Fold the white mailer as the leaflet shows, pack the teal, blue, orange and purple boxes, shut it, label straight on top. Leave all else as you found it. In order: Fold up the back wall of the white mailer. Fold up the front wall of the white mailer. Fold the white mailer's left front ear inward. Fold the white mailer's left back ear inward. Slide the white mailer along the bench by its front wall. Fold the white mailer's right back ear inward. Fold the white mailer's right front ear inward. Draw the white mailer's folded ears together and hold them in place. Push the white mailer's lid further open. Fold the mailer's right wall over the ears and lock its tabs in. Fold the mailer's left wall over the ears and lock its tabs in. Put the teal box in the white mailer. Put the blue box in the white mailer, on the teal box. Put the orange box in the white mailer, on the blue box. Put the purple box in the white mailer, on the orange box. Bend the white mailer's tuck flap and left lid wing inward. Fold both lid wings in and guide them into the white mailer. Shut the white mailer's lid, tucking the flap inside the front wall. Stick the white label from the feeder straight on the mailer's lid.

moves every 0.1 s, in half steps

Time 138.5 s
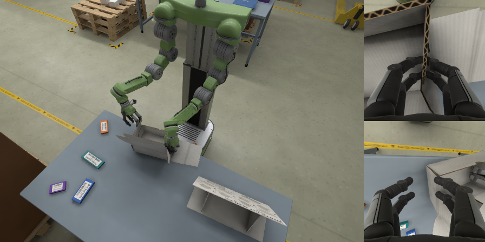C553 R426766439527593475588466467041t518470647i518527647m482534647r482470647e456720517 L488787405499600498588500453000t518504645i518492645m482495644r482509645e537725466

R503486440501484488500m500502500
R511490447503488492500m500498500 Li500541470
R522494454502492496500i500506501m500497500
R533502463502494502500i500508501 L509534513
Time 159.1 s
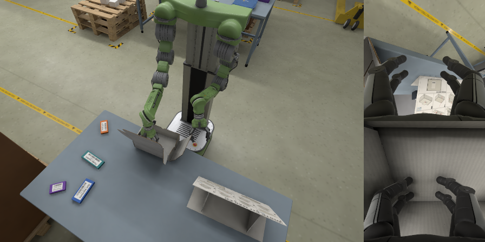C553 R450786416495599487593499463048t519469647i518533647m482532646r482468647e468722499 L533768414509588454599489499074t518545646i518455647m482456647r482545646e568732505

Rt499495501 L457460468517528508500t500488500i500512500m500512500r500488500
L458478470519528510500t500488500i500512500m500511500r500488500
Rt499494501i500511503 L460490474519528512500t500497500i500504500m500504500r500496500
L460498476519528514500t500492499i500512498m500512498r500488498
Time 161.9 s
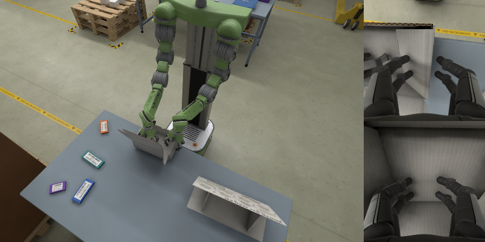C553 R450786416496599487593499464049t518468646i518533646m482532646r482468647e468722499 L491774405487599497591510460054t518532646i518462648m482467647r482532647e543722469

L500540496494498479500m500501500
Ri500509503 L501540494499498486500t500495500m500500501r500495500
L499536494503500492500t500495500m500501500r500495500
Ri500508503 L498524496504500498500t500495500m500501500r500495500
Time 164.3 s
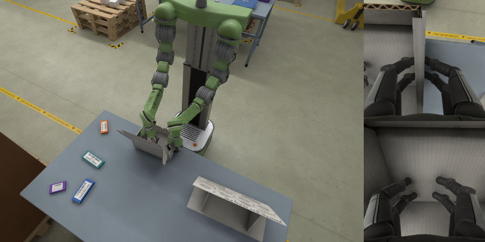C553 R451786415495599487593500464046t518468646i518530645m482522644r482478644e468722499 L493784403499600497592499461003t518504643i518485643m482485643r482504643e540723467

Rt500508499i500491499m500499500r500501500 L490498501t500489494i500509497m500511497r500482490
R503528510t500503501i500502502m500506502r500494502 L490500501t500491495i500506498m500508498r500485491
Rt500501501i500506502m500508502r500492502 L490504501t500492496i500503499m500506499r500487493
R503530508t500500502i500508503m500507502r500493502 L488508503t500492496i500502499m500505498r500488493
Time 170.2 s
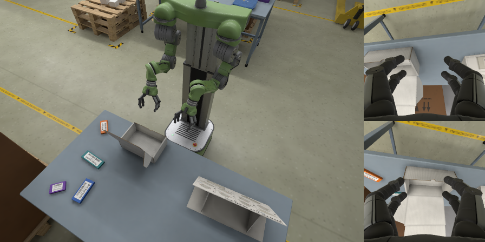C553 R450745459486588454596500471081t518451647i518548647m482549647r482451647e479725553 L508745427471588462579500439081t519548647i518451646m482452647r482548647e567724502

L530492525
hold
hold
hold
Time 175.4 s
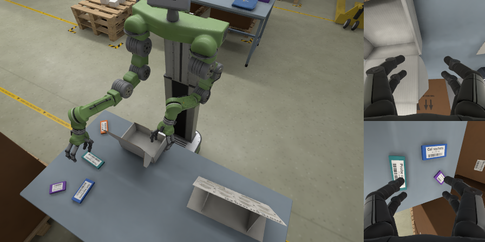C553 R363750375480592467458462418081t518451647i518548647m482549647r482451647e415707462 L474745390471588462579500439080t519548647i518452647m482452647r482548647e534725469

R508608541543520470500
R512606545543518470500
R514598543541516472500e462478448 Le498498498
R509558529526510482500e473488463
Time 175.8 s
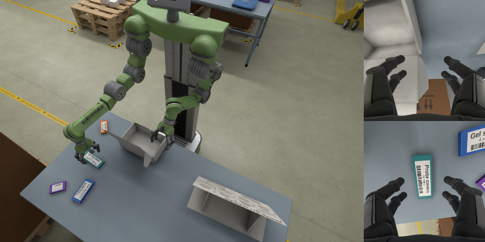C553 R366773385499600499443499418081t518451647i518548647m482549647r482451647e408702452 L474745390471588462579500439080t519548647i518452647m482452647r482548647e534724469

R505516512e491496487
R502496504500500500500e498498498
Re498502496 Le498498498
hold
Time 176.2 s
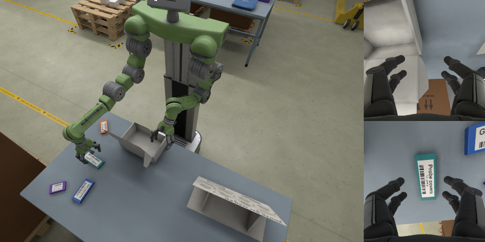C553 R366773386500600500442500418081t518451647i518548647m482549647r482451647e407702451 L474745391471588462579500439080t519548647i518452647m482452647r482548647e534724469

R502498500500500500500
R500504500
R494522499500494500500
R488540499500490500500
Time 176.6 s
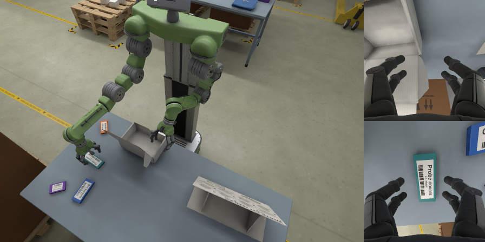C553 R366775385500600501444500417081t518451647i518548647m482549647r482451647e406702450 L474745390471588462579500439080t519548647i518452647m482452647r482548647e534724469

R488544499500492500500
R492542499498496500500
R498538500
R500532502
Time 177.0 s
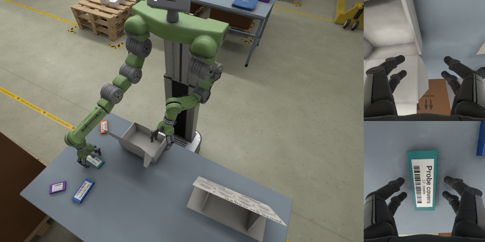C553 R364785385501600501447501415081t518451647i518548647m482549647r482451647e404704448 L474745390471588462579500439080t519548647i518452647m482452647r482548647e534724469

R502518502
hold
hold
R502500502500498500500
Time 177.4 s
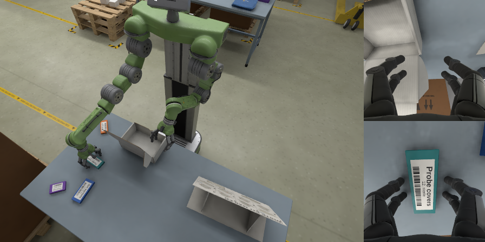C553 R364787385500600500447500415081t518451647i518548647m482549647r482451647e403704448 L474745390471588462579500439080t519548647i518452647m482452647r482548647e534724469

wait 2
Rt500503500i500498500m500498500r500502500
Rt500505500i500495500m500495500r500505500
hold
Ri500495500m500495500r500505500
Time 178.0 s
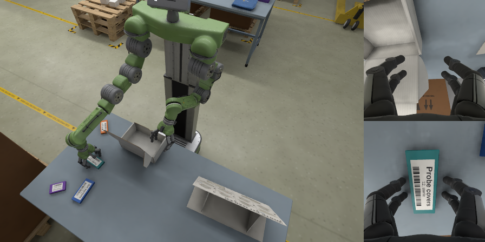C553 R364787384500600500448500415074t518455647i518546647m482546647r482454647e404704448 L474745390471588462579500439080t519548647i518452647m482452647r482548647e534724469

Rt500503500i500495500m500495500r500505500
Rt500504500i500495500m500495500r500505500
Rt500504500i500495500m500495500r500505500
Rt500505500i500495500m500495500r500505500
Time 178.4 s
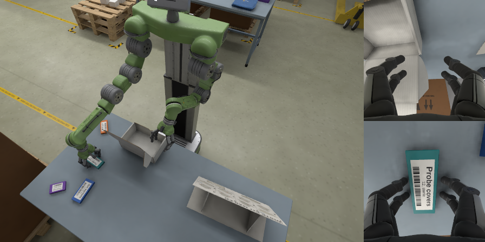C553 R364787384500600500448500415067t518459647i518542647m482542647r482458647e404704448 L474745390471588462579500439080t519548647i518452647m482452647r482548647e534724469

Rt500505500i500495500m500495500r500505500
Rt500505500i500495500m500495500r500505500
Rt500505500i500495500m500495500r500505500
Rt500505500i500495500m500495500r500505500
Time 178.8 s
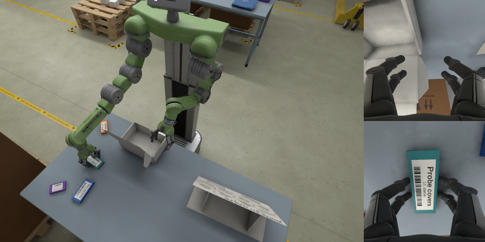C553 R364787384500600500448500415056t518465647i518536647m482537647r482463647e404704448 L474745390471588462579500439080t519548647i518452647m482452647r482548647e534724469

Rt500505500i500495500m500495500r500505500
Rt500499500i500499500m500495500r500505500
Rt500499500i500501500m500501500r500501500
Rt500507499i500491499m500491499r500508499
Rt500514497i500481496m500482496r500518496
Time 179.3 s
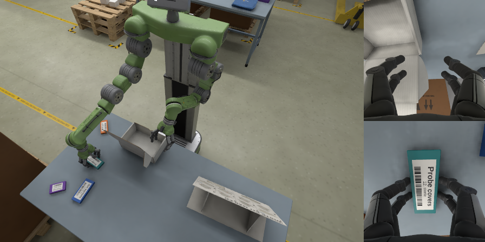C553 R364787384500600500448500415055t518465647i518536647m482535647r482466647e404704448 L474745390471588462579500439080t519548647i518452647m482452647r482548647e534724469

Rt500519495i500474493m500474493r500525493
hold
hold
R499470506t500516496
R493442509500502500500
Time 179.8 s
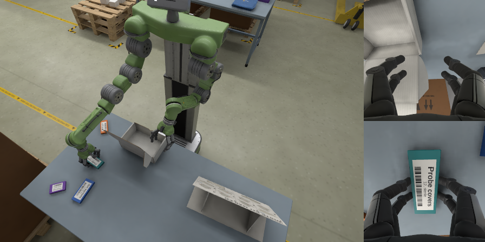C553 R364785385500600500448500415050t518468646i518534646m482533646r482468646e404704449 L474745390471588462579500439080t519548647i518452647m482452647r482548647e534724469

R478432524500506500500
R462440543500508500500
R442458565500512500500
R426474582500516500500
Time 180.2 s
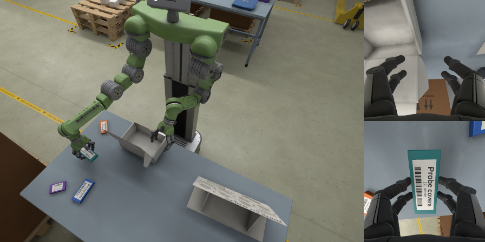C553 R358774391500600499444499417050t518468646i518534646m482533646r482468646e402702455 L474745390471588462579500439080t519548647i518452647m482452647r482548647e534724469

R421482593502518498500
R423486600502518500500e470510547 Le498498498
R428488606502518500500
R436488609500518500500
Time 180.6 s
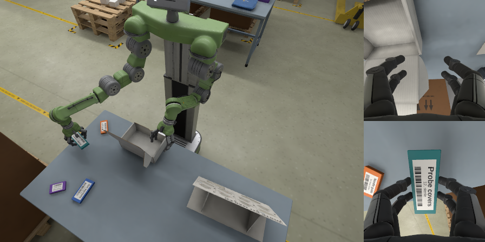C553 R339771415501600500432500427050t518468646i518534646m482533646r482468646e396704467 L473745390471588462579500439080t519548647i518452647m482452647r482548647e534724469

R440486611500518500500
R448486614502518500500
R453486616502520500500
R459488619502520500500
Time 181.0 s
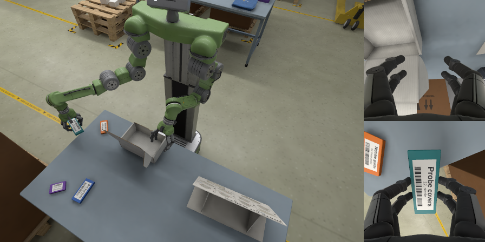C553 R326768440501600499422500437050t518468646i518534646m482533646r482468646e393705479 L473745391471588462579500439080t519548647i518452647m482452647r482548647e534724469

R465488621502518502500
R471486622502518502500
R481486625502520500500
R487486625502520500500
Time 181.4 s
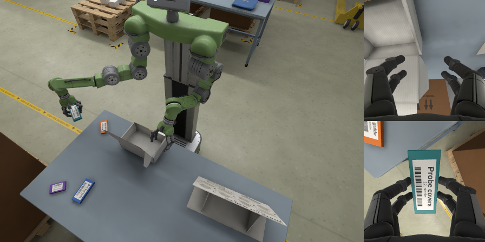C553 R320765466500600500414500449050t518468646i518534646m482533646r482468646e393706491 L473745391471588462579500439080t519548647i518452647m482452647r482548647e534724469

R493486624500520500500
R499486624500520500500
R507486627502520500500
R515486626502520498500
